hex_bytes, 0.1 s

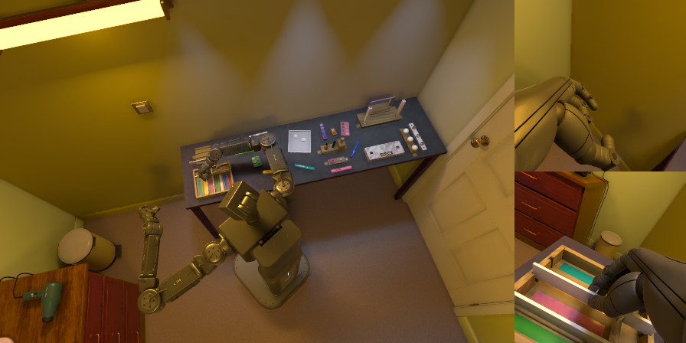R -429 1536 750, 1 94 -35, -98 -7 -21, 0, tips 12 32 104, 20 45 105, 5 44 105, -9 35 47, -18 35 43. L -646 1364 528, 12 64 76, 99 0 -15, 24, tips 13 -14 91, 13 -65 92, 5 -36 62, -8 -34 55, -18 -33 50. Base. Camera 1586, -8 89 45, 100 8 0

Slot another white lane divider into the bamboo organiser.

7EF7FD825800800800FFF8198757A67F37C07D97F27BF7CC800800800800800800800800800800800800B35800800800800800800800800800800800800800800800800800800
